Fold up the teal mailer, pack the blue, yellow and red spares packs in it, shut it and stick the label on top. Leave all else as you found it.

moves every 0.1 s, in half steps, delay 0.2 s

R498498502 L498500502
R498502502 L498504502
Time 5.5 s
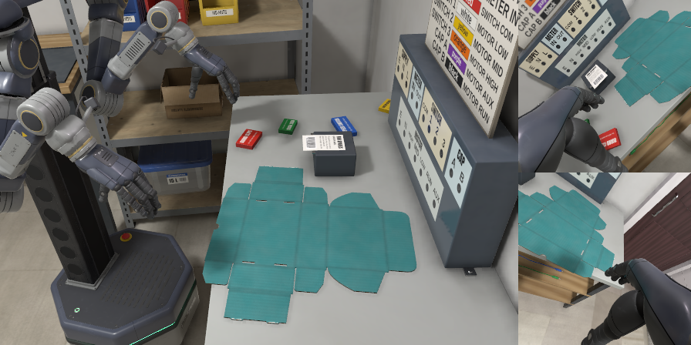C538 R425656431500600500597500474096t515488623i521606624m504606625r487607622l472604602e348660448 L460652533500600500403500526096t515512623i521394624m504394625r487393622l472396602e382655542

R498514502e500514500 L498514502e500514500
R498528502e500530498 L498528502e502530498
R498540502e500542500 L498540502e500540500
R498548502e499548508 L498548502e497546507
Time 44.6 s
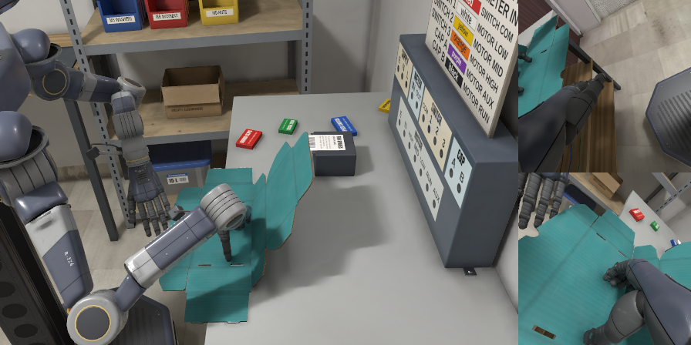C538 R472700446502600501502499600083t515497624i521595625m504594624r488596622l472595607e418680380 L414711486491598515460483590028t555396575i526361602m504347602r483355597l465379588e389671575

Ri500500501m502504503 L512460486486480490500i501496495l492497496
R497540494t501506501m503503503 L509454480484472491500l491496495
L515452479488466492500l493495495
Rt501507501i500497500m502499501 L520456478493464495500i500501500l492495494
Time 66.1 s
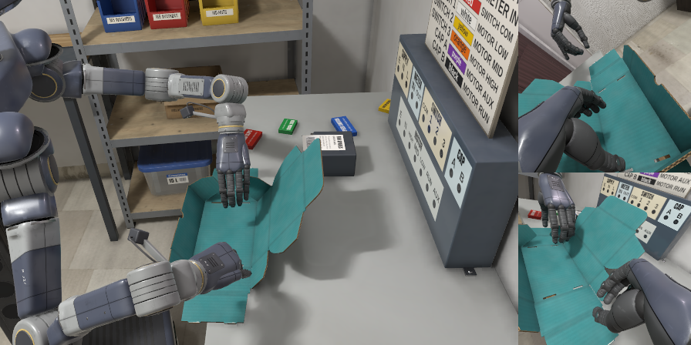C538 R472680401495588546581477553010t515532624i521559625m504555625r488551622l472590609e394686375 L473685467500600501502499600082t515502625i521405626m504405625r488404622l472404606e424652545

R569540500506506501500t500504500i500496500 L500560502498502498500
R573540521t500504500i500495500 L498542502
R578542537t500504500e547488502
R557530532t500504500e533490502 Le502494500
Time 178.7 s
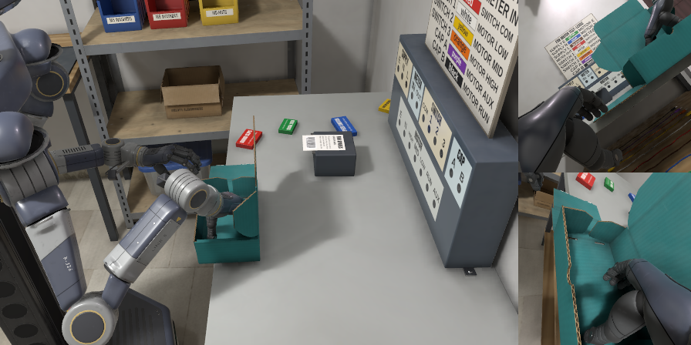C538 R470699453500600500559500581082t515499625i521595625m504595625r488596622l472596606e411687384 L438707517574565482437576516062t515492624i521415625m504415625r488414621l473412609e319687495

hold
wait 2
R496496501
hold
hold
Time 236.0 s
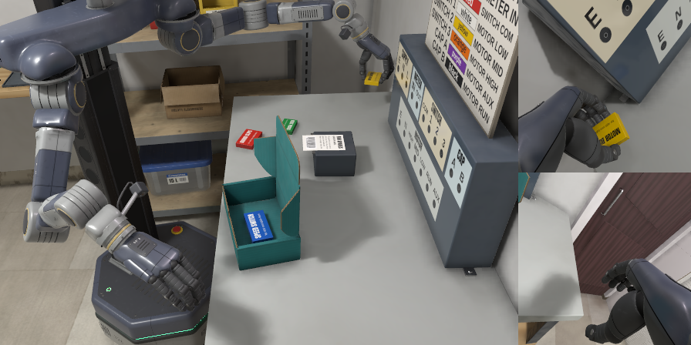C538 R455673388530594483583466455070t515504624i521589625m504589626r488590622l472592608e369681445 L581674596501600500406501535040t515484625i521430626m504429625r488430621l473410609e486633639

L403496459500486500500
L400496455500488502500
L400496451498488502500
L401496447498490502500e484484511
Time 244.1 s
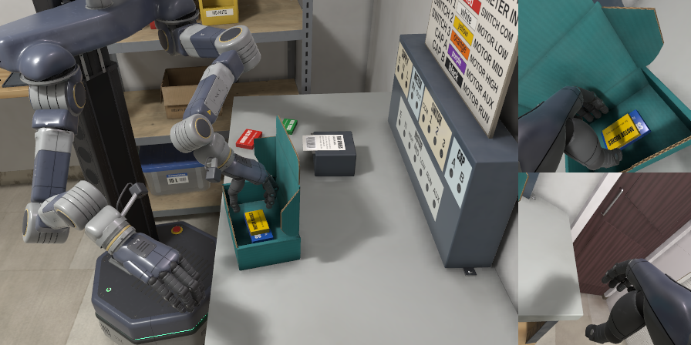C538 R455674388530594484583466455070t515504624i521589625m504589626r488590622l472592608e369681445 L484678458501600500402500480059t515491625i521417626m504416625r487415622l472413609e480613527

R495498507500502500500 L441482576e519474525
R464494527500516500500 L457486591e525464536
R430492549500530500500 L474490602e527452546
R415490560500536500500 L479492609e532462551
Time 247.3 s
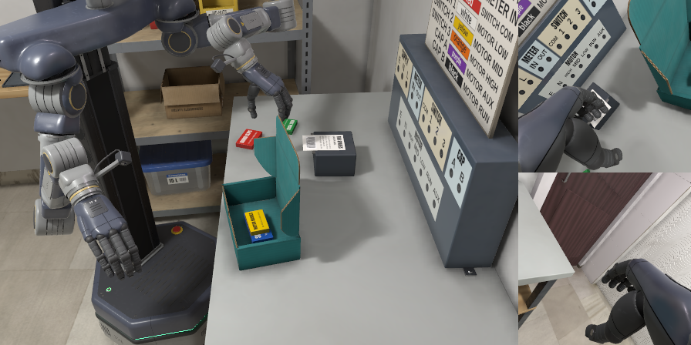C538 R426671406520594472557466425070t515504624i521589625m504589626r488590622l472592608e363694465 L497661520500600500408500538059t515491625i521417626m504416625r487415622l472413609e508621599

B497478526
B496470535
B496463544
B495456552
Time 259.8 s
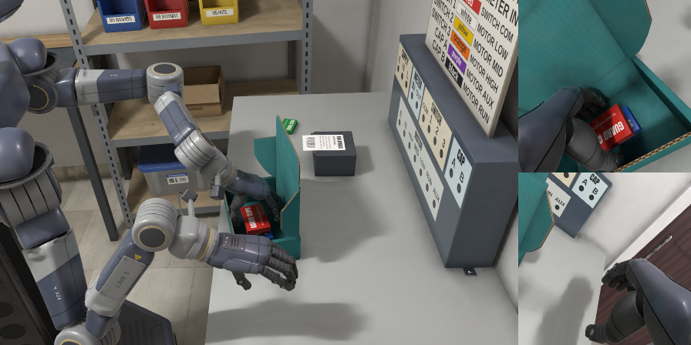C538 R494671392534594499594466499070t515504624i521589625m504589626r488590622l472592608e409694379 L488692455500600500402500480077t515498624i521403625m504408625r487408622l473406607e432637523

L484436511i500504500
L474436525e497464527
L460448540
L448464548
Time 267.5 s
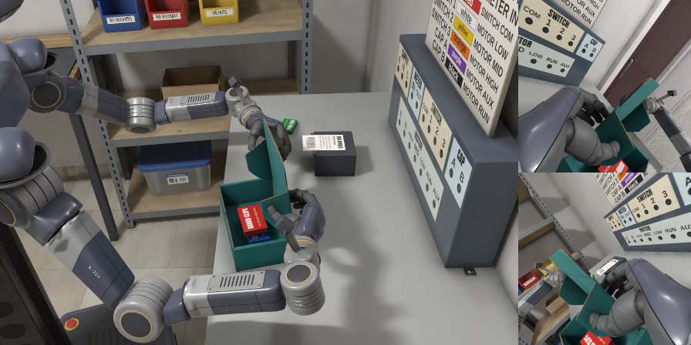C538 R503664435448526582579479557038t516520625i521574626m504573625r488574622l473576609e437681385 L494664482483526405405521523038t516480625i521427625m504427625r487426622l473424609e404673548

R467512496506500466500t499501499 L469514495506500466500
R467512496506500466500 L468512494506500466500e472526493
R471514497506500466500t499501500i500497500 L470514493508500466500t499499499
R475516496504498465500 L475518494510502466500
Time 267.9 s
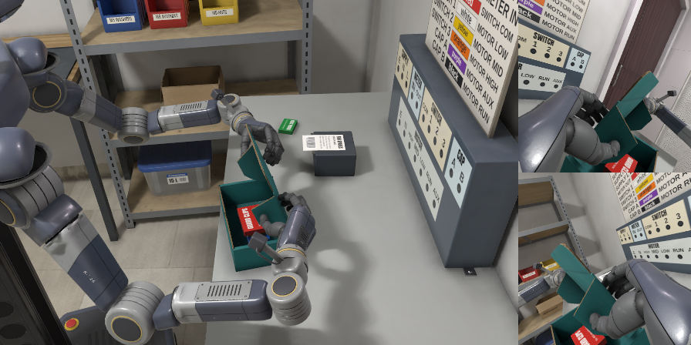C538 R497668434457535583570454555039t516520624i521575626m504573625r488574622l473576609e430688387 L488668481492535407414546524038t516480625i521426625m504427625r487426622l473424609e396682545

R477520496503496463500t499501500 L477520496510504464500i501501500
R479522498504496465500i500496499 L481522495510504466500t499499500i501502500
R482520499502494467500 L481520497510506468500
R483518497498492468500t498501500i499496499 L484518499513508471500
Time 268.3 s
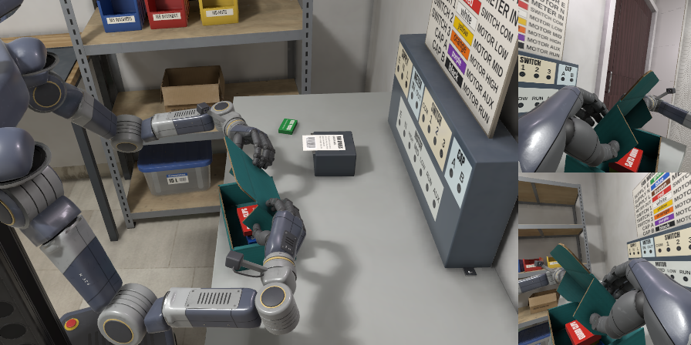C538 R493672433466543584554435554039t515520624i521575626m504573625r488574622l473576609e426691389 L484673480501543410430564530039t516480624i522426625m504427625r487426622l473424609e392686542

R489514496491490473500 L488514500516510479500t499499500
R493510493486488478500t499502500 L491508504522512486500i499503500
R494506491480486481500 L491504508526514489500t499498500
R496504489476484480500i500496500 L492504512531516490500t499498500e528462530
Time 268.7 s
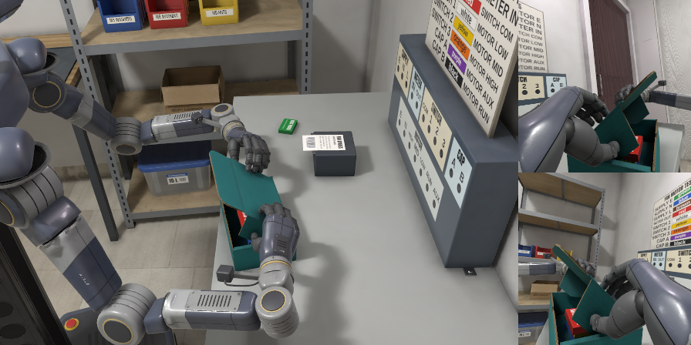C538 R491676432470554579535429561039t514519624i521574625m504573625r488574622l473576609e428689388 L481676480502554416444571543039t515480624i522425626m504427625r487426622l473424609e393685543

R492508489476484478500 L489508508530516488500t500499500e525462528
R490510492478486480500t501500500i500495499 L487512506526514489500t501501500i500504499
R491506496486492488500i500495499 L489508504517508493500
Rt501499500
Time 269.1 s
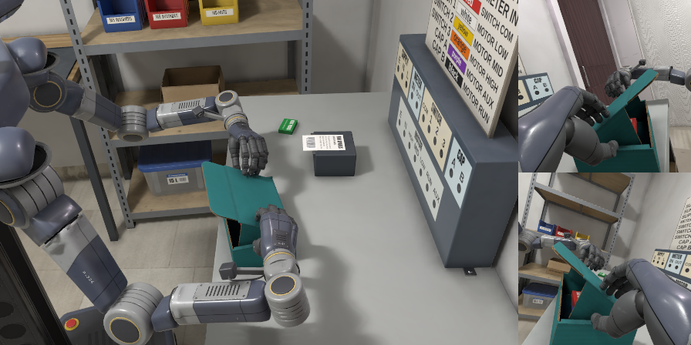C538 R490679429472571565517437576037t514521624i521573625m504573625r488574622l473576609e432685385 L479679483498571429456563564037t514479624i521426626m504427625r487426622l473424609e398679548

hold
hold
R499482496501500514500e509486482 L496480503493498516500
R503466491501502528500i501498500e515476471 L495464507487494529500
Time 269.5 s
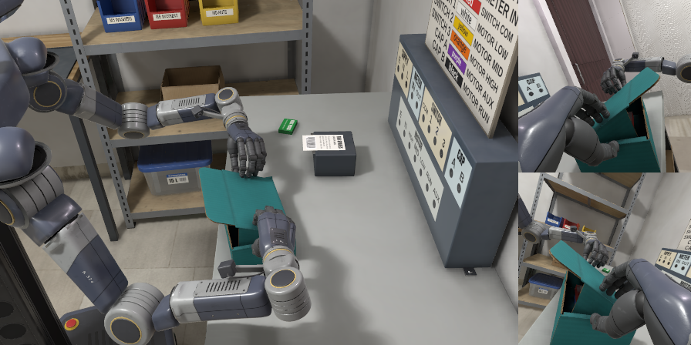C538 R489679429472572563515439577037t515520624i521572625m504573625r488574622l473576609e432685384 L479679483499573431457561566038t515480624i521427625m504427625r487426622l473424609e398678549

R507466481506506533500e513480479 L497466515481490530500
R509476472512508532500i501500500e506488489 L498476525476488525500i500499500
R514482463516512530500i500501500 L503482538473486521500
R522486462515516526500 L505486548475484517500i500498500
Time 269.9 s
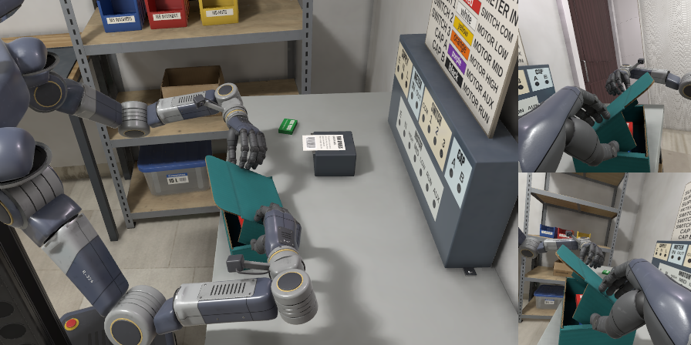C538 R491673425459561567532440574037t515520624i522571625m504573625r488574622l473576609e434681380 L478673486489561422441559554037t515480624i521429625m504427625r487426622l473424609e397678550

R529480479509518519500i499502500 L494482546485480509500
R537470503501518514500 L478478536498478500500
R552460529489516516500 L458470528509476494500
R567458547481516518500 L444466518519474491500
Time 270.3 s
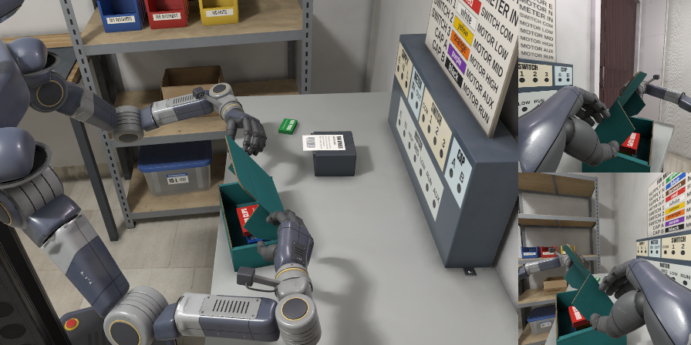C538 R497668421459550576550442565038t515520624i521572625m504573625r488574622l473576609e436679379 L478668495497552414430560538038t515480624i521427625m504427625r487426622l473424609e389683550

R570478552481518518500 L443464510522474488500e435516512
R568506551482520515500 L448466503522474488500e443512510
R564534549484524511500 L460468495520474488500
R558554551485524507500 L474470489519472491500
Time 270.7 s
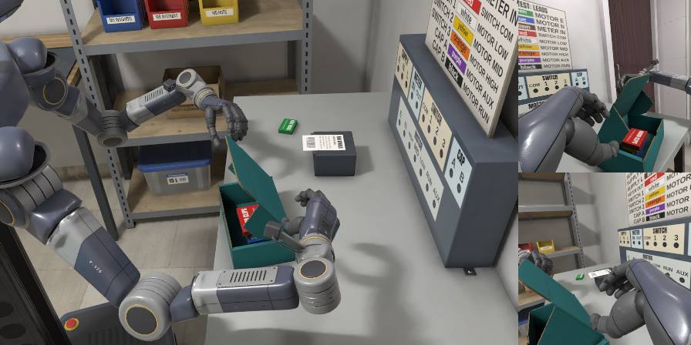C538 R513664431462555574565459564038t515520624i521573625m504573625r488574622l473576609e444671381 L467662498519563425427560532038t515480624i521427625m504427625r487426622l473424609e375687552

R540556554483520505500 L480470481517472491500
R520548557479514508500 L483472473516472489500
R503530560475506509500 L485472464514470489500
R493516560469500508500 L488472457514470487500
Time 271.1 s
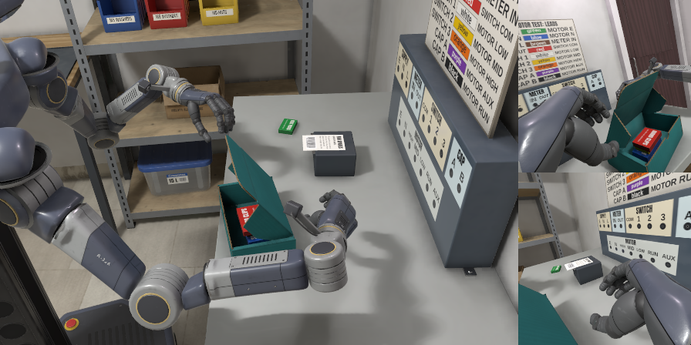C538 R523675442468562572576471558038t515520624i521573625m504573625r488574622l473576609e446672386 L463656495538570440425562525038t515480624i521427625m504427625r487426622l473424609e370688552

R491508561467496506500 L493472448514470487500
R491504561465492506500 L497472440514468487500
R490504557467490506500 L502472431512468486500
R487506553468490504500 L505472426512466486500e594490446
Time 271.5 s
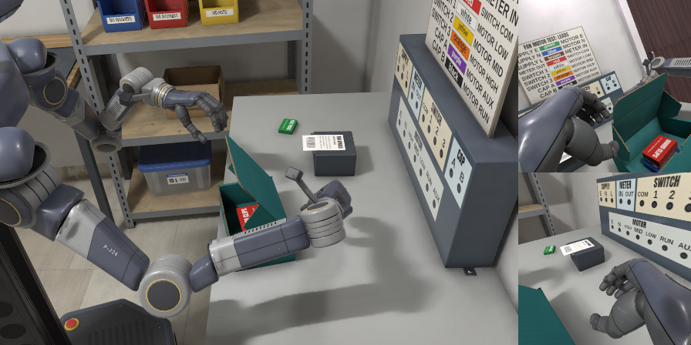C538 R521678455463576554575491565038t515520624i521573625m504573625r488574622l473576609e451667390 L463650484556571458427567514038t515480624i521427625m504427625r487426622l473424609e379689547

R485508551468490502500 L507474417512466486500e612472443
R484510548470490501500 L510472411509468484500e619460428
R482516534478492500500 L511472403509470484500e613454404
R477520520488494500500 L511472394510470486500e599446387
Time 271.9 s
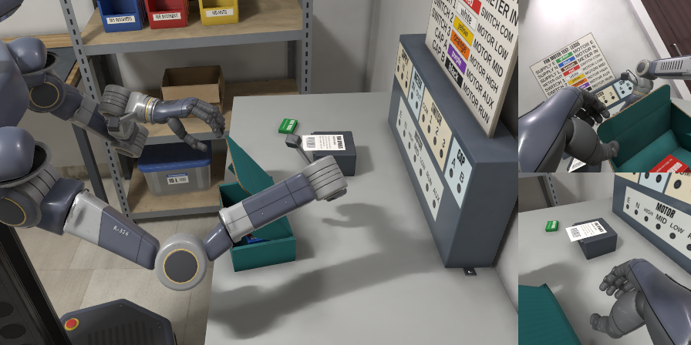C538 R518681465457585531570509571038t515520624i521573625m504573625r488574622l473576609e457659397 L465644467571567479432573502038t515480624i521427625m504427625r487426622l473424609e402684534

R472526505494496499500 L506480422506478489500
R467534496 L500490465
R473526497500500500500
hold
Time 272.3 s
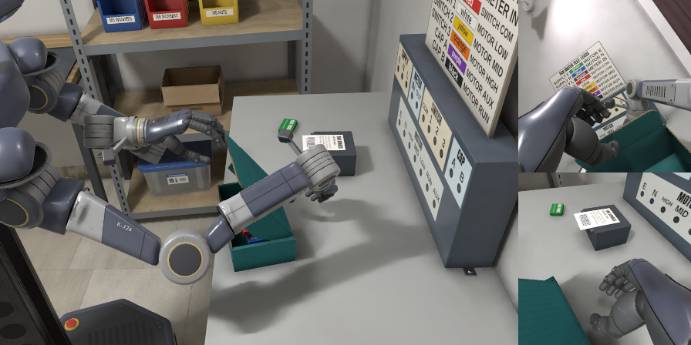C538 R513687467457587524568514572038t515520624i521573625m504573625r488574622l473576609e455663397 L468640451578562494438578495038t515480624i521427625m504427625r487426622l473424609e416676516

R496500503
hold
hold
hold
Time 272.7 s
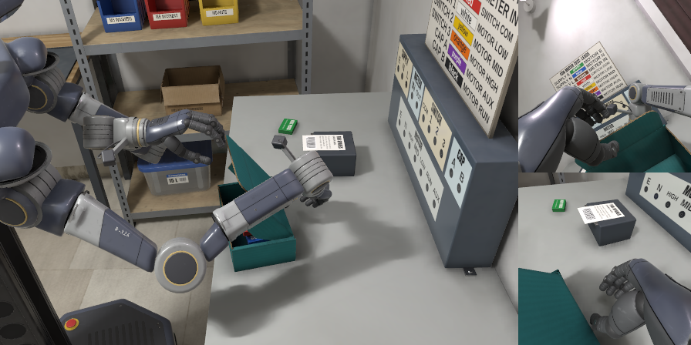C538 R511688467456587524568514572038t515520624i521573625m504573625r488574622l473576609e454664396 L468640452578562494438578496038t515480624i521427625m504427625r487426622l473424609e416676516

L496498501
hold
L496498501
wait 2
R494498499 L526506508497500509500t500498500m500501500r500502500l500501500
R491498497 L553516515495500517500t500495500i500504500m500505500r500505500l500504500
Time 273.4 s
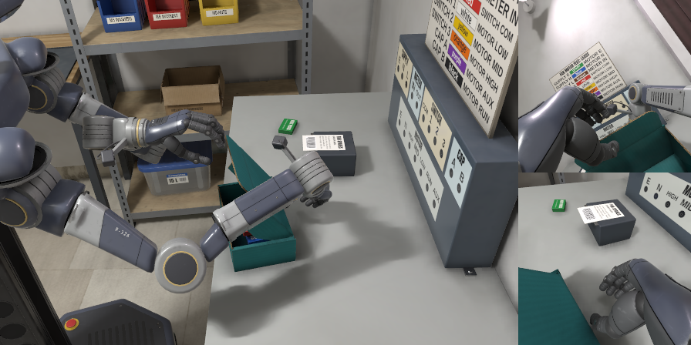C538 R511688467456587524568514572038t515520624i521573625m504573625r488574622l473576609e454664396 L467640452578562494438578496038t515480624i521427625m504427625r487426622l473424609e416676516

R493500497 L551530515496500513500r500505500l500504500
L532536510t500496500m500505500r500505500l500504500
L513524504t500496500i500503500m500505500r500505500l500505500
L500508502t500496500i500503500m500505500r500505500l500505500
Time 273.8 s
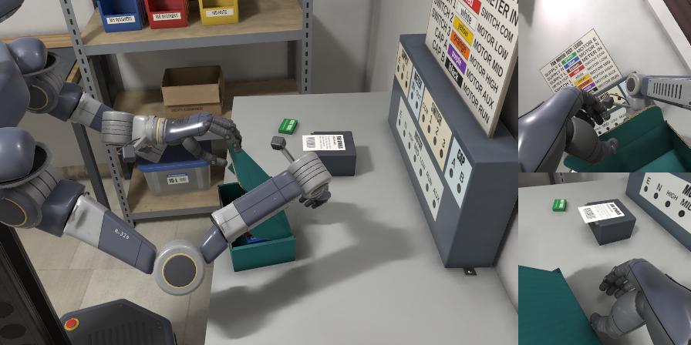C538 R511689466456587525568514572037t515521624i521573625m504573625r488574622l473576609e453665396 L477646454573568492431572494029t515475624i521431625m504432625r487432622l473428609e414678519

Lt500496500i500504500m500505500r500505500l500505500
Lt500496500i500503500m500505500r500505500l500505500
Lt500496500i500503500m500505500r500505500l500505500
Lt500496500i500504500m500505500r500505500l500505500
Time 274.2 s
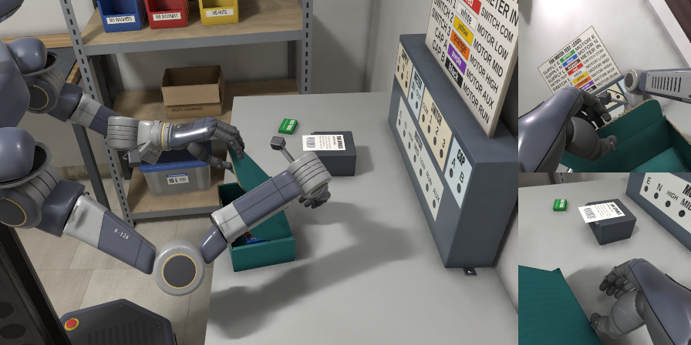C538 R511688466456587524568514572037t515521624i521573625m504573625r488574622l473576609e453665396 L478647454573568492431573494019t515470624i521435625m504438625r487438622l473434609e413679519

Lt499496500m500505500r500505500l500505500
Lt499496500i500504500m500505500r500505500l500505500
Lt500496500i500504500m500505500r500505500l500505500
Lt500495500i500504500m500505500r500505500l500505500
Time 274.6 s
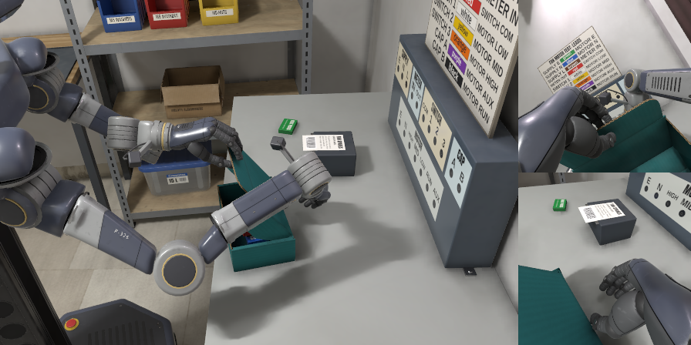C538 R511688466456587524568514572037t515521624i521573625m504573625r488574622l473576609e453665396 L478647454573568492431573494010t515466624i521438625m504444625r487443622l473440609e413679519

Lt500495500i500504500l500505500
Lt500497500i500504500m500501500
Lt500500499i500504500
Li500504500
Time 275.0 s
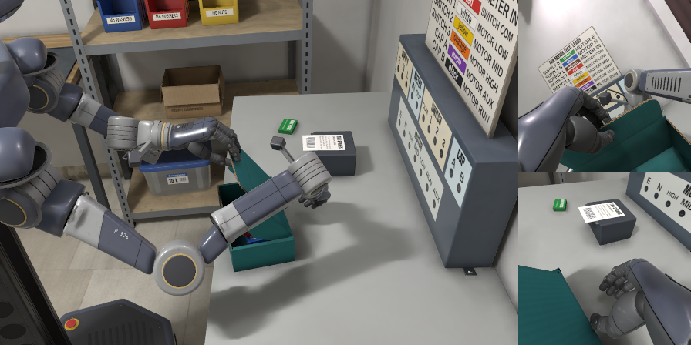C538 R511688466456587524568514572037t515521624i521573625m504573625r488574622l473576609e453665396 L478647454573568492431573494001t515462625i521444625m504448626r487449622l472447609e413679519

hold
Lt501489497i500503498m500503498r500503500l500503500
Lt502481494i499506497m500505498
Lt503475491i499509496m501507497
Lt502477491i499510496r501505498
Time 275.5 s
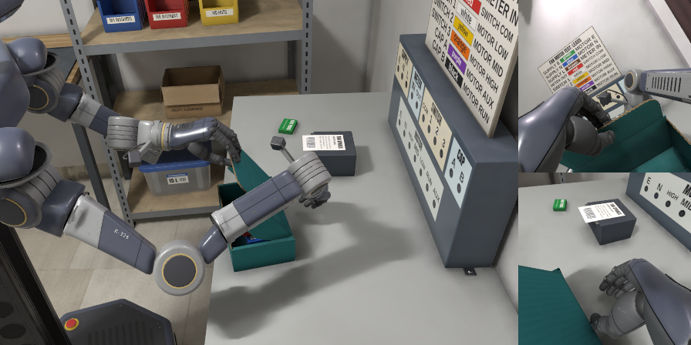C538 R511688466456587524568514572037t515521624i521573625m504573625r488574622l473576609e453665396 L478647454573568492431573494000t515462624i521446625m504448625r487449622l472448609e413679519

Lt502479491m501507496l501502499
L496498501500500498500i499511495r501506497
L492502499501500486500e488508514
L484506499503500473500r501504498
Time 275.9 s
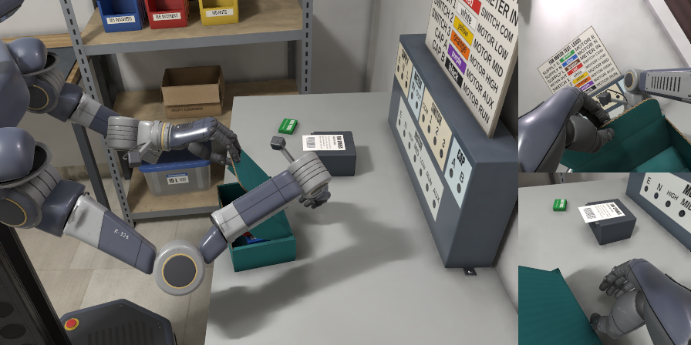C538 R511688466456587524568514572037t515521624i521573625m504573625r488574622l473576609e453665396 L478647454573568492431573495000t515459624i520446625m505448626r487450622l473450609e413679519

L480510500504500467500
L482512499506500466500
L483516497506500466500
L485520497506500466500
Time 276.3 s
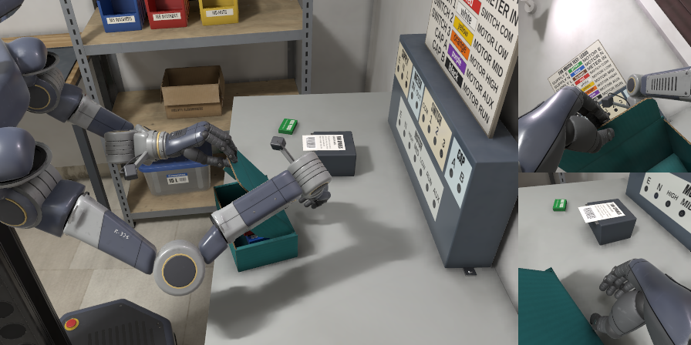C538 R511688466456587524568514572038t515520624i521573625m504573625r488574622l473576609e453665396 L475648454585553494447585497000t516459624i520445625m505448625r487451622l473451609e406684524

L486522499506500466500e468516526
L486526501506500466500
L488532500506500468500t500480492i500513495
L494538501505500471500
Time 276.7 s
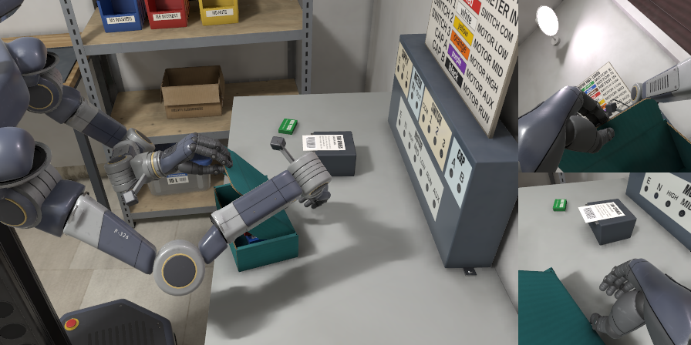C538 R511688466456587525568514572037t515521624i521573625m504573625r488574622l473576609e453665396 L473652453595530496470595503000t516459624i520444625m505448625r487451622l473450609e398688529

L501540504502500475500
Rt501495501 L510542508501498482500
Rt502491501 L522546510502498487500t500483493i500515494m500508496r501505498l502503499
R494502501t503487502 L531546513501496492500t502481491i500513494r501505498l501502499
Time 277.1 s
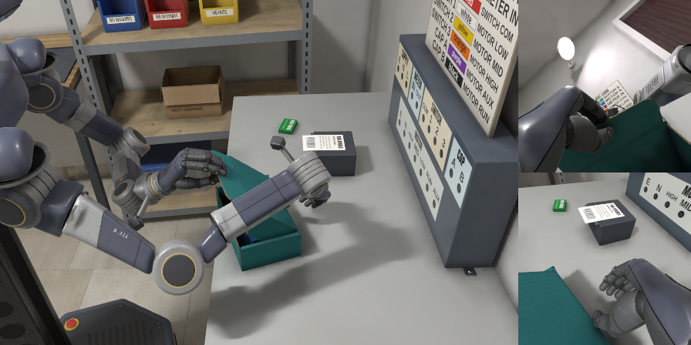C538 R511688466457587525568513572030t513528623i521573625m504573625r488574622l473576609e454665396 L470658452599510496490599507000t516457623i520443626m504447626r487450622l472449610e396689532

Rt505483503 L531536513499496496500
Rt508477504
Rt510473504
Rt511470504
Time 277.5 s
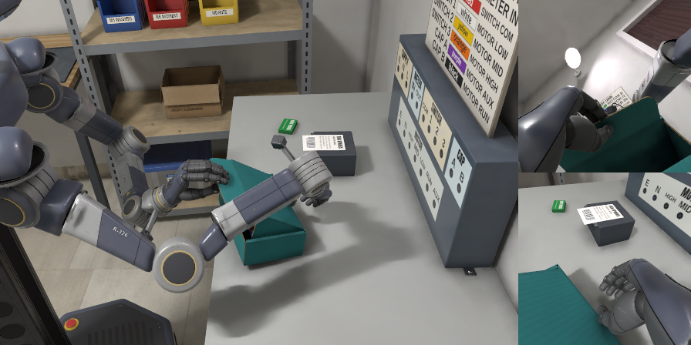C538 R512688467457587525568513572023t510535621i521573625m504573625r488574622l473576609e454664396 L471663452600503496498600509000t517453622i520441626m504445626r486448623l472447610e396689532

Rt512468503 L522510510t501482492i500518494m501511495
Rt514465503 L511502506t502479490i500520493m501512495
R486504499498502502500t514464502 L500492502496494503500t502479489m501513494
Rt514466500 L500486502498492500500i499521492
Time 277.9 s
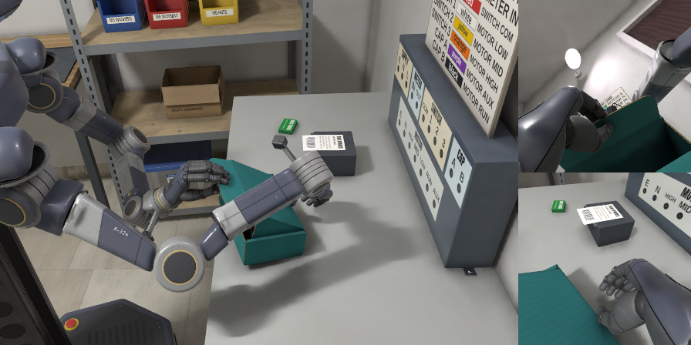C538 R512688467457587525568513572026t511532622i521573625m504573625r488574622l473576609e454664396 L471663452600502496498600509000t517452621i521440626m504444627r486448623l472446610e396689532

Rt513468499 L507482507498492498500m501512494
R490498500 L516480511499494496500
Rt509476498 L527480513501496492500
Rt506480498 L539480515500496488500
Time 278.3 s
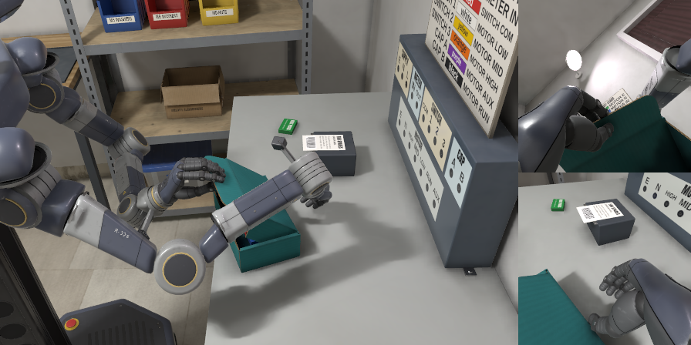C538 R511689467457587525568513572043t519515625i521573625m504573625r488574622l473576609e454665396 L469659451600502498499600510000t519453621i523440626m503445627r486448623l473447610e397689531

Rt505484498 L546482516499498486500
Rt504486499 L535490514498498490500
Rt503489499
Rt503492499
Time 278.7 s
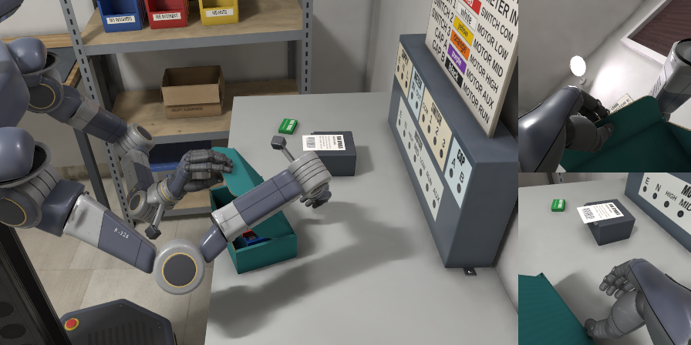C538 R511688467457587525568514572048t520510625i521573625m504573625r488574622l473576609e454665396 L476654453600493498507599512000t519453622i523441626m503445627r486448623l473447610e401685532

Rt502494499
Rt501496499
Rt500498500
Rt500499500
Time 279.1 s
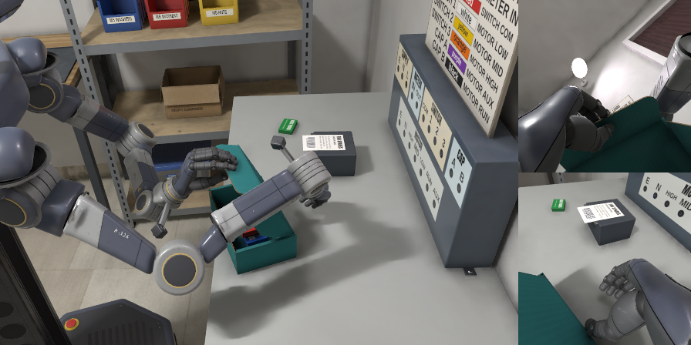C538 R511688467457587525568514572047t519511624i521573625m504573625r488574622l473576609e453665396 L476654453600492498508599512000t519453622i523441626m503445627r486448623l473447610e401685532

Rt499501500 L505502505
Rt499502500
Rt498503500
Rt498504500 L503504506496496501500t499479489i497519492l499503499
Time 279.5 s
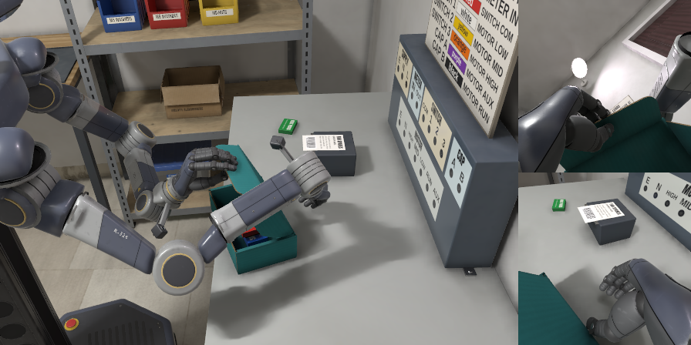C538 R510688466456587525568514572045t518513624i521573625m504573625r488574622l473576609e453665396 L476654453600492498508599512000t519453622i523441626m503445627r486448623l473447610e401685532

Rt498504500 L496512501497494505500t499481490i497518492m501511494r502506497
Rt498503501 L487520496497490507500t499482491i497517493m501510495
Rt499502501 L484526493497490509500t499482492l500503499
L487528494497490509500t499483492i498516494r502507497
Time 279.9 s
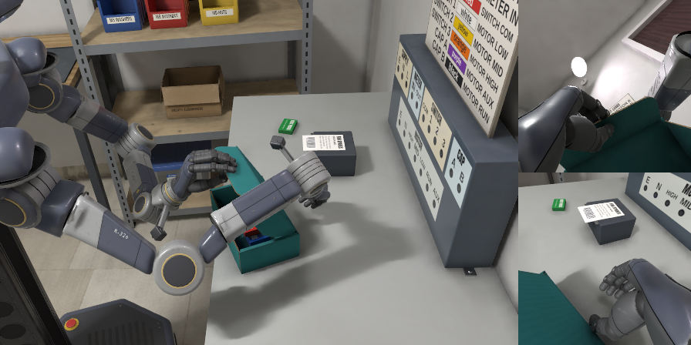C538 R510688466456587525568514572038t515520624i521573625m504573625r488574622l473576609e453665396 L475656452600494501506599512000t518454622i522441626m503445627r487448623l472447610e400687530

Rt500498500 L496530501497492507500
L503530508497494507500t499483492i499515494
Rt500494501 L508532509495496507500
Rt501491501 L510530510i500514495
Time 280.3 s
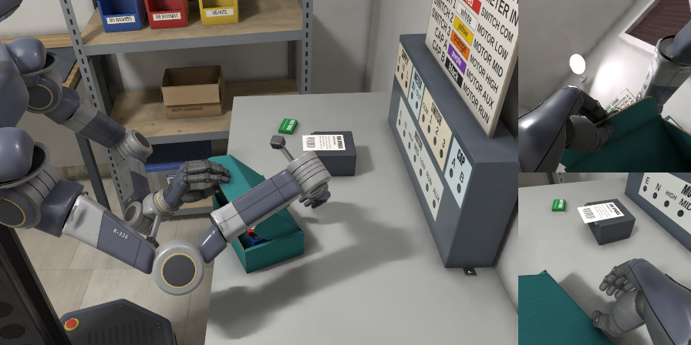C538 R511688466456587525568514572032t514526624i521573625m504573625r488574622l473576609e454665396 L472662450600498505501599512000t518454622i520442626m503444627r487447624l472447610e398689527

Rt501489501 L510522510r501509496
Rt502488501 L510512510497498505500i500512496l500501500
Rt502487501 L510506510i499511496m501511495
Rt502486502
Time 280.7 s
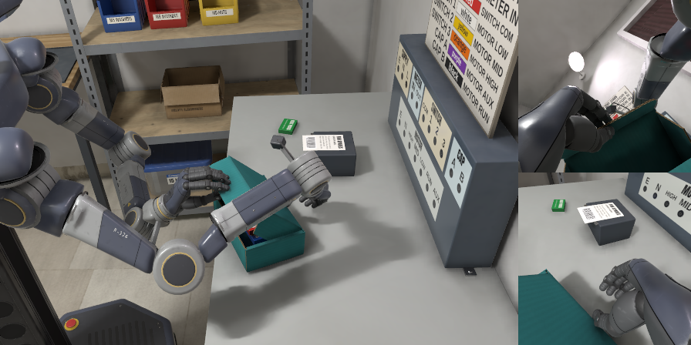C538 R511688467456587525568514572031t514526623i521573625m504573625r488574622l473576609e454665396 L472665450600499505500599512000t517457623i521443626m503444627r486445624l472448610e397690526

Rt502485502 L512504510496496503500t500481491i499510496
Rt503485502 L516506511501496496500t500483492i499509497m501510495l499501500
Rt503484501 L518506511506498487500t500484493i499508498
Rt503484501 L520506509507498484500i499507498m501509496r502509496
